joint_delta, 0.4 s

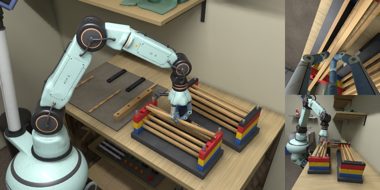R joints 41 21 95 1 58 -43, 355 -343 168, -7 -7 -99, 100 3 -8, 10, tips 0 -17 147, 8 7 145, -7 7 145. Torso joints 220. Base. Camera -426 -884 1033, 57 55 -61, 67 -74 -4

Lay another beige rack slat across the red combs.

R500506512500482500490t500506497i498496499m503496498 B500500500
